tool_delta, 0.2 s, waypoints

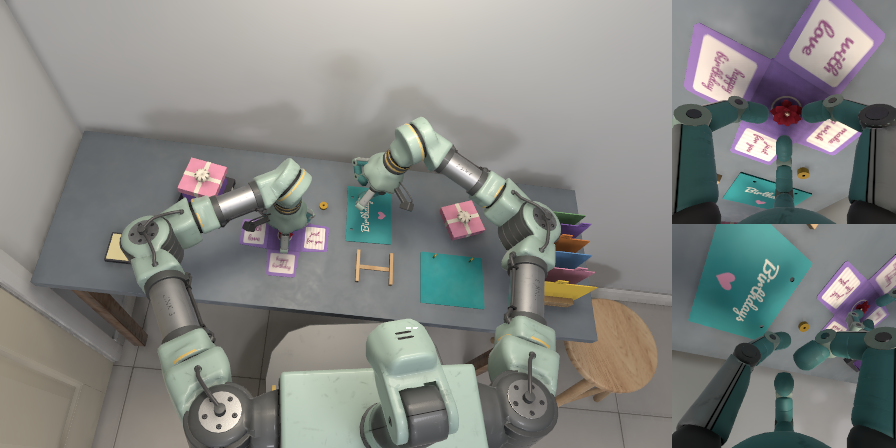R 172 1038 582, -32 95 -1, -95 -32 -3, 10, tips 0 0 147, 17 9 108, -17 10 108. L -1 1109 510, 0 100 0, -85 0 53, 37, tips 0 28 132, 22 -13 133, -22 -13 133. Base. Camera 1929, 10 90 44, 99 -11 0

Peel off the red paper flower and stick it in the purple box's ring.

R500500500500500500500i500500500m500500500 L500500479500500500503t500500500i502498500m498498500 B500500500
